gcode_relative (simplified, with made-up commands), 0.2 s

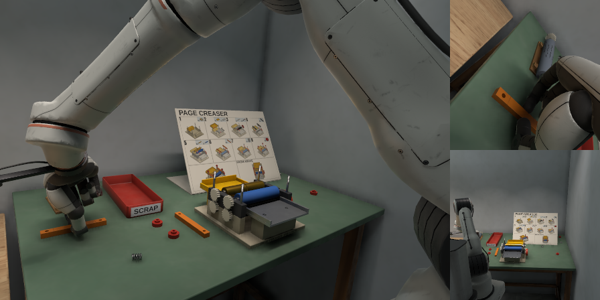R 626 373 1, 5 -26 -96, 98 21 0, 0, tips 25 50 154, 26 82 156, 9 61 92, -14 58 82, -30 58 74. Base. Camera -39 358 335, 87 -45 -20, -44 -89 8

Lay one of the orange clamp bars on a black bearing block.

G91 G1 X-1.4 Y0.3 Z14.6 A0.0 B0.0 C0.0 S0.0
M100 (thumb) -1.0 -4.2 1.4
M100 (index) -1.1 3.2 2.3
M100 (ring) -0.1 1.3 -0.7
